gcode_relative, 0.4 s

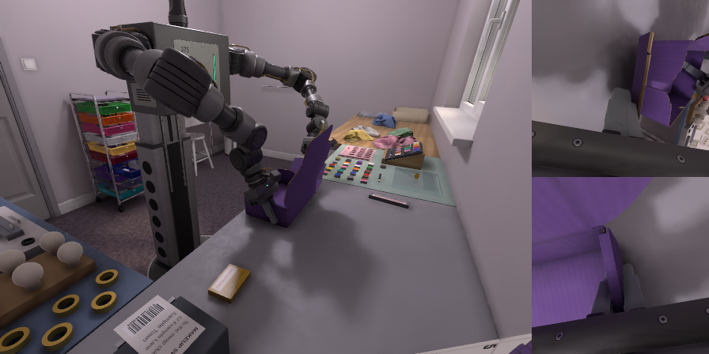R 531 -143 782, 45 7 -89, -1 -100 -9, 9. L 500 195 827, 14 -70 -70, -14 -72 68, 0. Base. Camera 834 -732 1197, -46 80 -39, 86 50 2

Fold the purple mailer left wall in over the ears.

T1 G91 G1 X1.1 Y0.6 Z1.5 A-3.0 B-0.3 C0.3 S0.0
T2 G91 G1 X21.2 Y-57.1 Z35.5 A8.1 B-10.9 C1.8 S0.0
